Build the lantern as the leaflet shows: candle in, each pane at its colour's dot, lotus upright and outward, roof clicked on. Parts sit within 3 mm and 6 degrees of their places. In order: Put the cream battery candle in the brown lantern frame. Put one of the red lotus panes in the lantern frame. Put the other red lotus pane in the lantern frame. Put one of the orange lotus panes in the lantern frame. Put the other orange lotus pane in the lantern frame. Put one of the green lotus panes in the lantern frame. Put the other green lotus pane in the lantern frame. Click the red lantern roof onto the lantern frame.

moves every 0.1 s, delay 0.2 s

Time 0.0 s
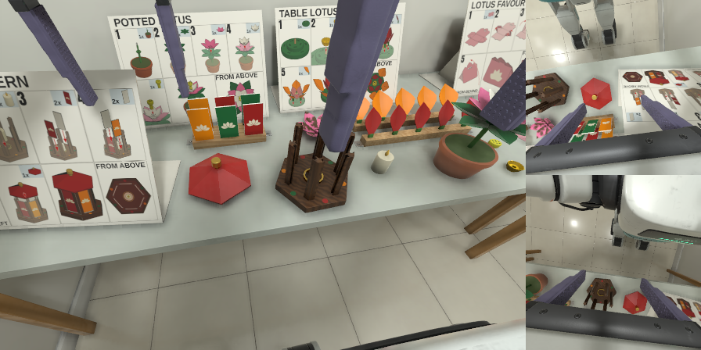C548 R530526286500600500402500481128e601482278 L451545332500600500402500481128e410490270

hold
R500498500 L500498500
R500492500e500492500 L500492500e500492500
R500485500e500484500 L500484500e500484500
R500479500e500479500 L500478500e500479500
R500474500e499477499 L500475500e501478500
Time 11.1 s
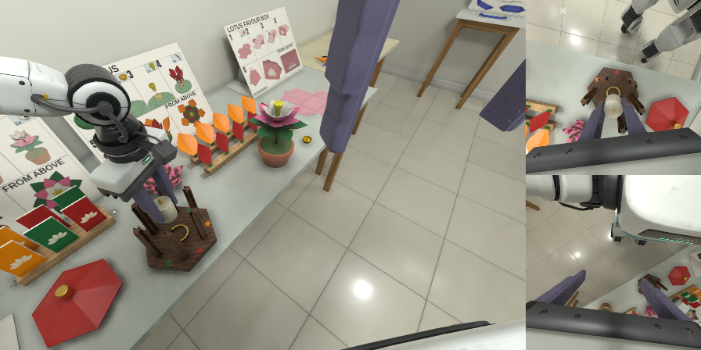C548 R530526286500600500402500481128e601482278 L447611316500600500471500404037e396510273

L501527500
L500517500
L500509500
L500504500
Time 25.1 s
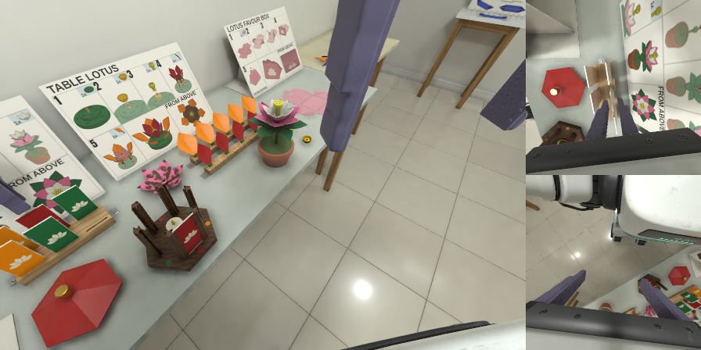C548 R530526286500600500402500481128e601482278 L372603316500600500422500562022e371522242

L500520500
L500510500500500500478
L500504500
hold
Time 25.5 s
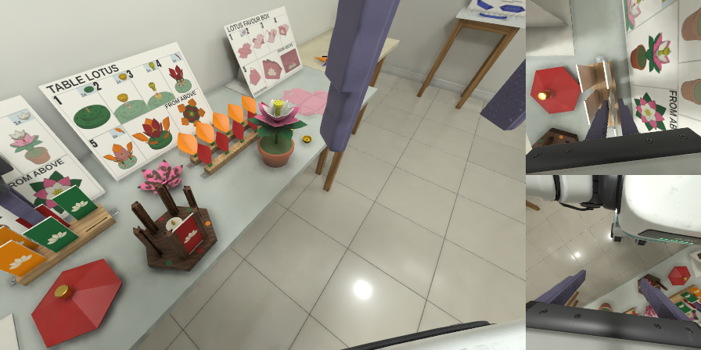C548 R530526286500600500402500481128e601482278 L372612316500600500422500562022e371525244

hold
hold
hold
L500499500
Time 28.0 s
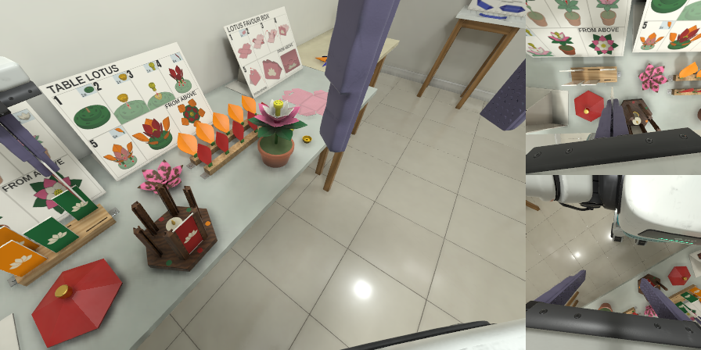C548 R530526286500600500402500481128e601482278 L405576321500600500566500575002e378511252

L530500504500543500500e510498514
L531500504500543499500
L531500504500543499500
L531500503500543500500
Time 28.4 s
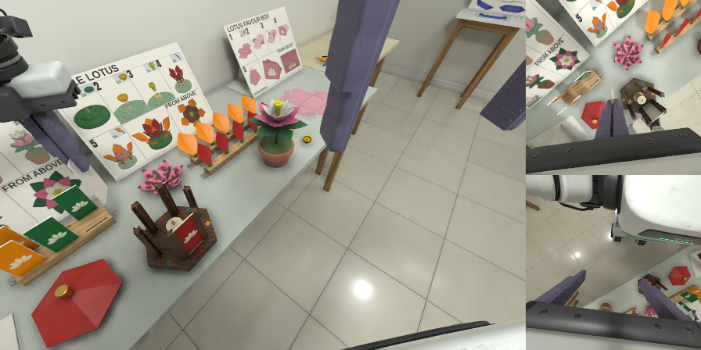C548 R530526286500600500402500481128e601482278 L419575323499600500598501519002e382511258

L529500503500541500500
L524500503500533500500
L517500502500524499500
L509500501500513499500
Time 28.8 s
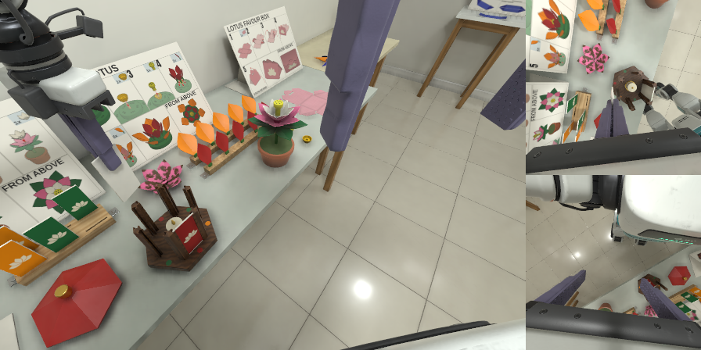C548 R530526286500600500402500481128e601482278 L432575324500600500590500457002e387511265

L503500501500505500500
hold
hold
hold
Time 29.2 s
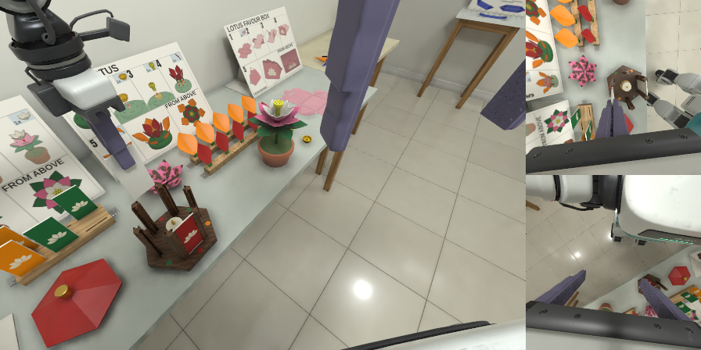C548 R530526286500600500402500481128e601482278 L436575325500600500581500442002e389512266

L500501500
L500502501
L500505501500499500500
L500507500
L500510500e500500500
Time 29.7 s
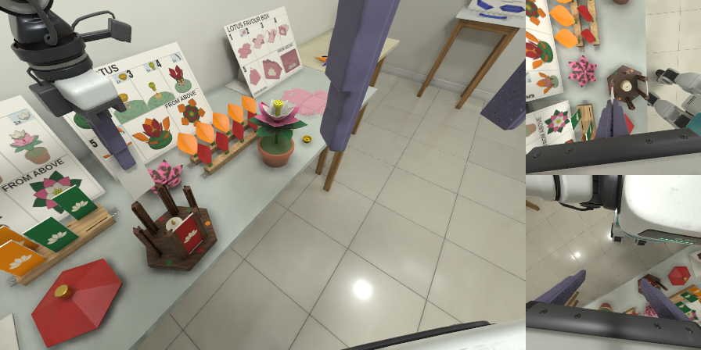C548 R530526286500600500402500481128e601482278 L436576325500600500582500443002e389512267

L500512500
L500515500
L500521500
L500528500
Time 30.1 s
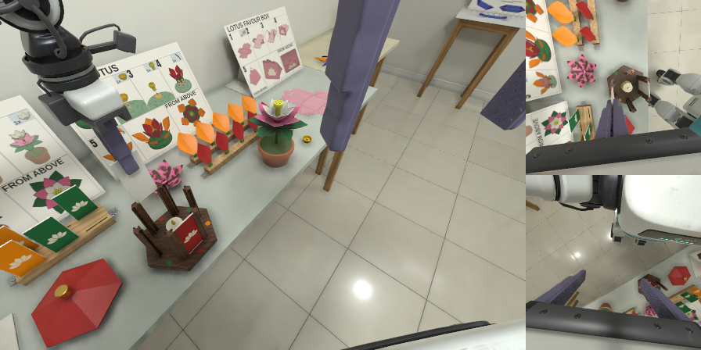C548 R530526286500600500402500481128e601482278 L436581325500600500582500443002e388513267

L500534500
L500537500
L500537500
L500532500
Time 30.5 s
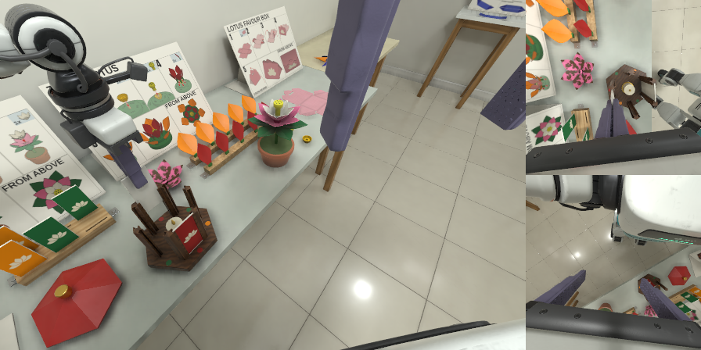C548 R530526286500600500402500481128e601482278 L436594325500600500582500443002e388520268

L500526500
L500517500
L500508500
L500502500
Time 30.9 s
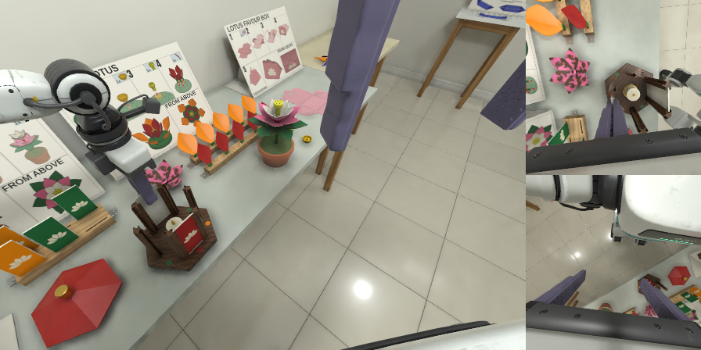C548 R530526286500600500402500481128e601482278 L436607325500600500582500443002e387525269

L500501500
hold
hold
L500500500500500500520
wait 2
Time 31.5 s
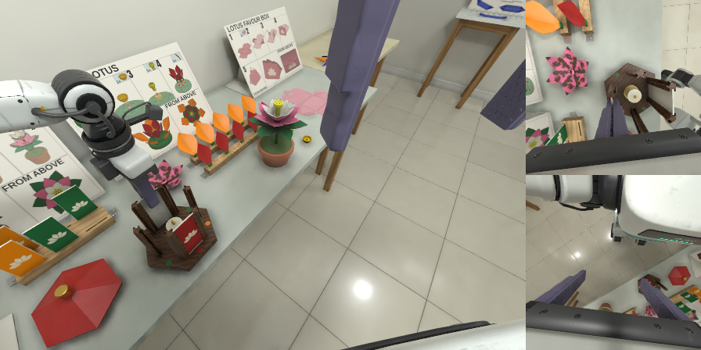C548 R530526286500600500402500481128e601482278 L436608325500600500582500443002e387525269

hold
hold
hold
L500496500
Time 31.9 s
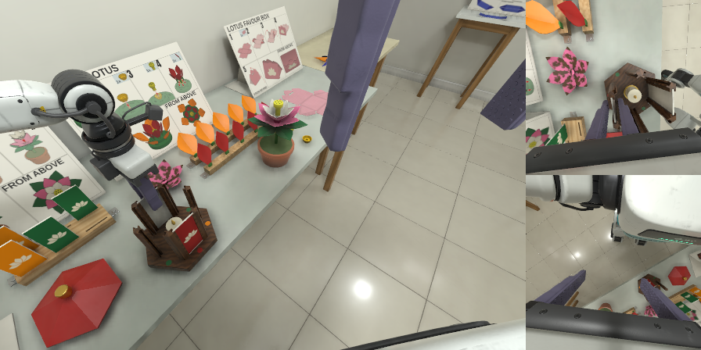C548 R530526286500600500402500481128e601482278 L436608325500600500582500443022e387525269

L500490500
L500480500e501489499
L500471500e501485498
L495473498e497488494
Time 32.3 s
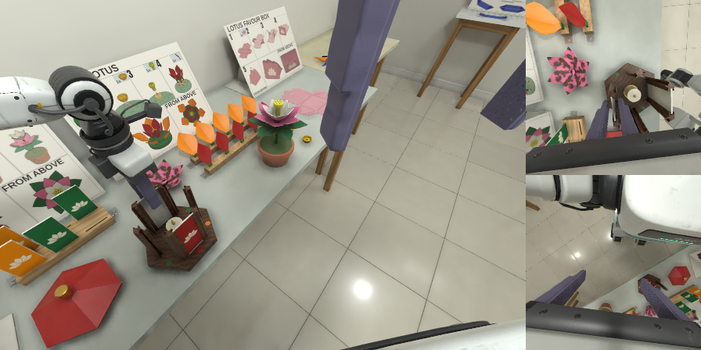C548 R530526286500600500402500481128e601482278 L436605325500600500582500443022e387523269

L486485493e491495489
L470494487499501500500e482499479
L454499480e473502466
L444500474500502500500
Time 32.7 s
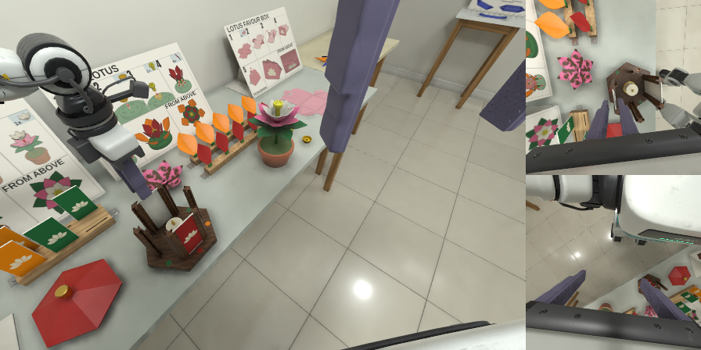C548 R530526286500600500402500481128e601482278 L431596323500600500582500443022e383520263

L440500472500502500500
L439500472499502500500
L438500472
L438500473499501500500
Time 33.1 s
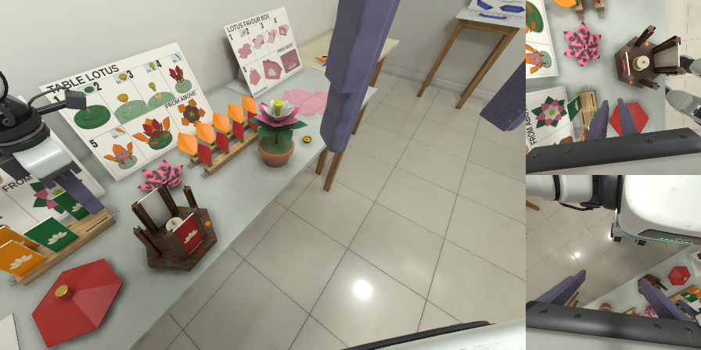C548 R530526286500600500402500481128e601482278 L403596310500600500580500440022e370524242

L439500473499502501500
L447500476
L460500482500501501500
L475500489
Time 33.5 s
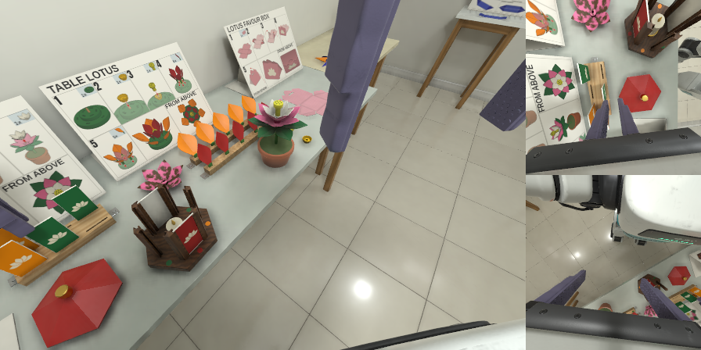C548 R530526286500600500402500481128e601482278 L380596299500600500579499438022e366529224

L489500495
hold
hold
hold
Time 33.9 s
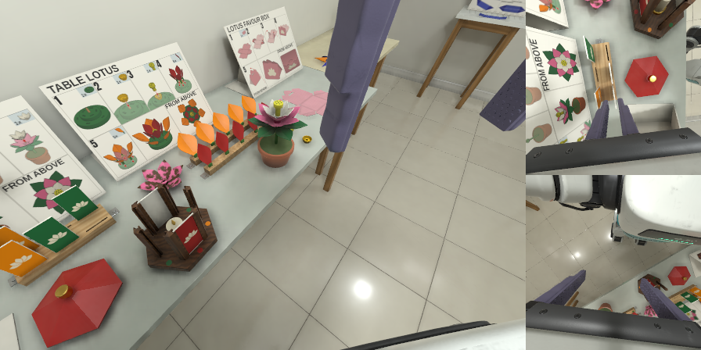C548 R530526286500600500402500481128e601482278 L371596295500600500578500438022e365530220

L500503500
L501507500
L501517500
L500526500e500502500
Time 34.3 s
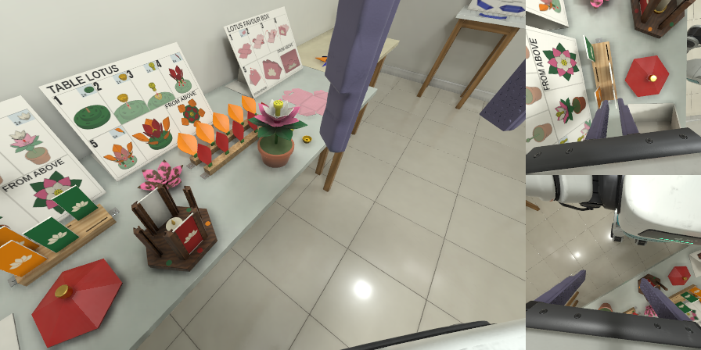C548 R530526286500600500402500481128e601482278 L371597295500600500578500438022e365530220

L500529500e500502501
L500528500e500503502
L500520500e500503501
L500510500500500500478e500502501
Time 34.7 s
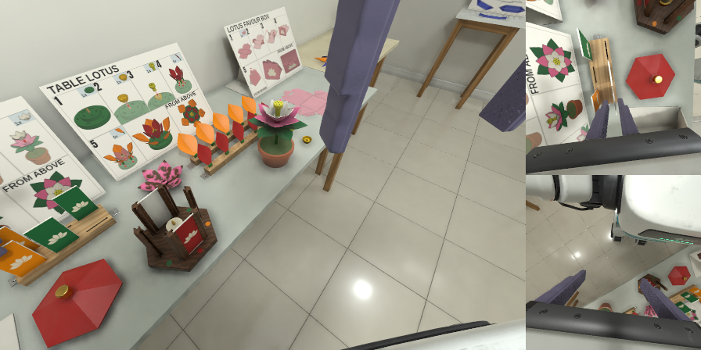C548 R530526286500600500402500481128e601482278 L371608295500600499578500438022e365532221

L500503500
L500501500
hold
L500499500
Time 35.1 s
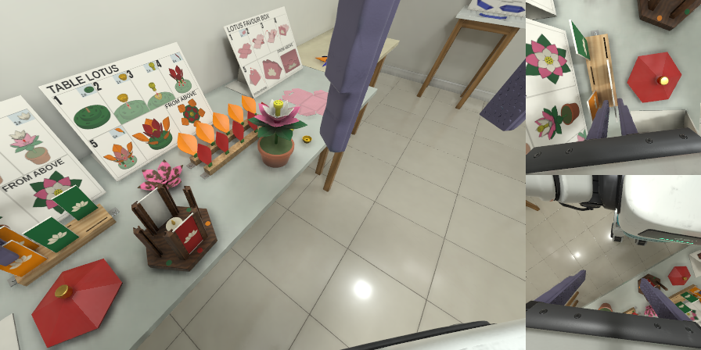C548 R530526286500600500402500481128e601482278 L371612295500600500578500438002e365532221

L500495500
L500487500
L500469500
L500452500
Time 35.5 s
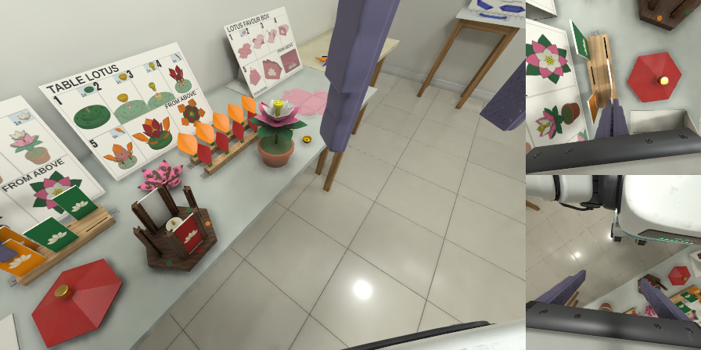C548 R530526286500600500402500481128e601482278 L371611295500600500578500438002e365532221

L501441500
L501439500e502484506
L503450501
L508464503499497500500
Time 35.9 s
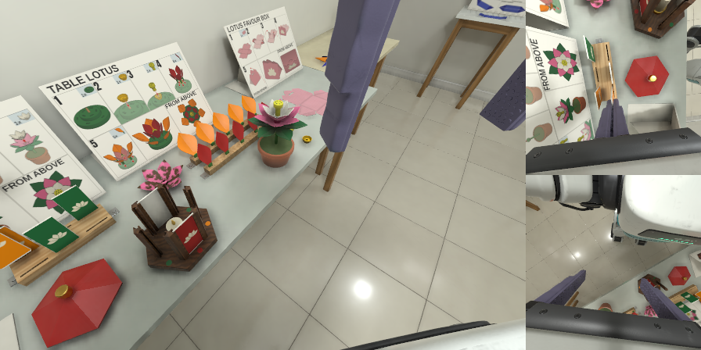C548 R530526286500600500402500481128e601482278 L371586295500600500578500438002e365527221

L523482507499491500500
L539494512500486500500
L553500516500482500500
L562500519500479499500
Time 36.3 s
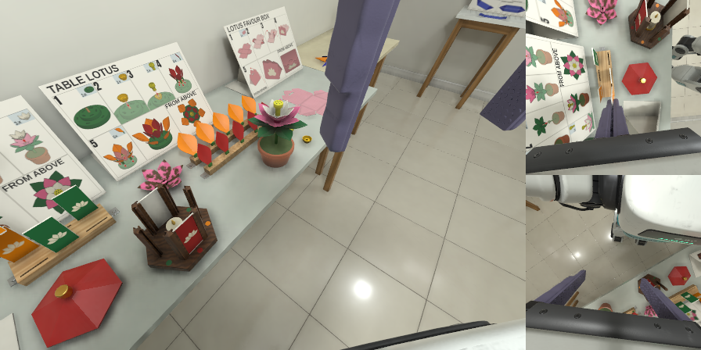C548 R530526286500600500402500481128e601482278 L381576298499600500585500448002e367523226

L565500520500477499500e513483536
L565500520500476499500e517482539
L566500520501477499500e521482540
L566501520501477499500
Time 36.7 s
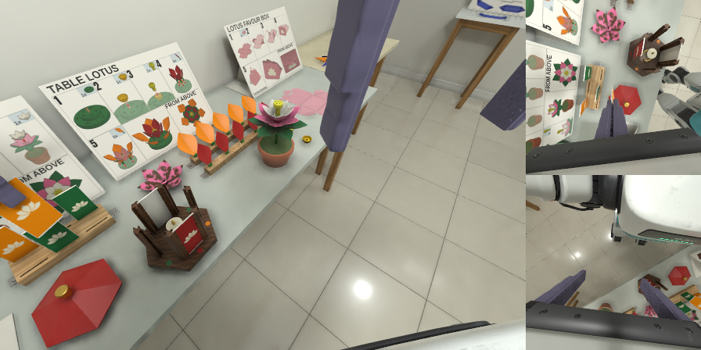C548 R530526286500600500402500481128e601482278 L409576307500600499598500479002e372516242

L565500520501477500500
L565500520500477500500
L565500519500477499500
L562500519501478499500e542487534
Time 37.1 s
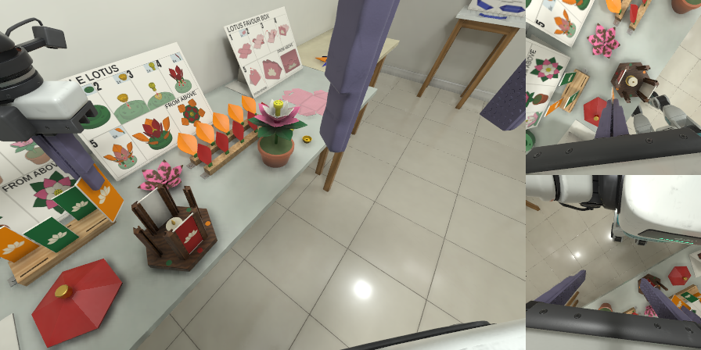C548 R530526286500600500402500481128e601482278 L434576314499600499600501510002e386509262

L549500515501482499500
L534499511501487499500
L518500506501493499500
L506500503
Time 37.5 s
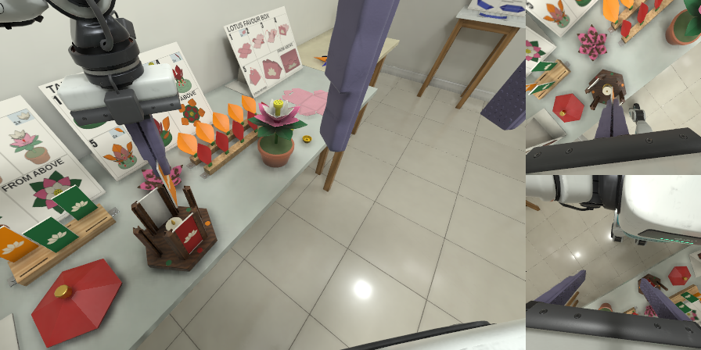C548 R530526286500600500402500481128e600482278 L458576322500600499592501538002e402505274

hold
hold
hold
L500501499
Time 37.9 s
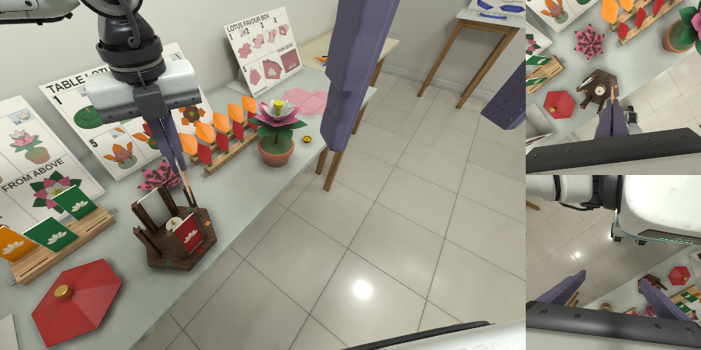C548 R530526286500600500402500481128e601482278 L461576323500600500591500542002e403505275

L499502499
L499504500501499501500
L500507500
L500509500500500500500
L500512500
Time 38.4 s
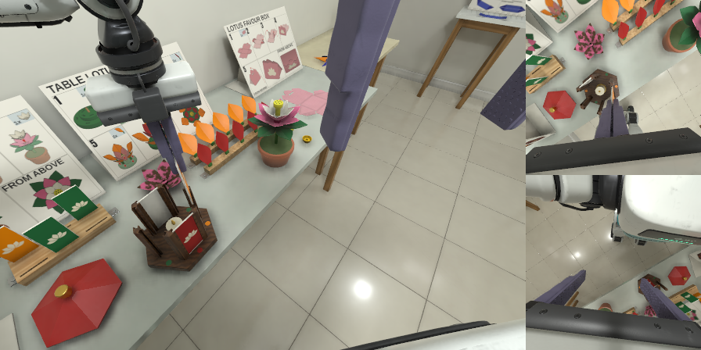C548 R530526286500600500402500481128e601482278 L461577323500600500590500543002e403505275

L500516500
L500521500
L500528500
L500534500
